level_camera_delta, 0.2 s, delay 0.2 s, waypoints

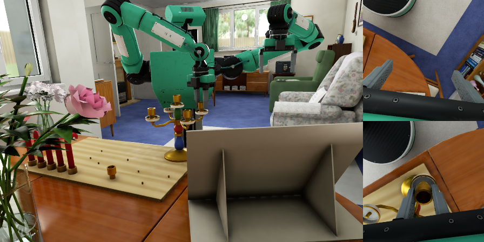R 73 208 1024, 0 100 0, 72 0 -69, 29. L 380 83 1042, 0 100 0, 99 0 -10, 110. Base. Camera 427, -1 26 97, 100 5 0

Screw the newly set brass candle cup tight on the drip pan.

R499499499500549500511 L500500500500500500500 B500501500
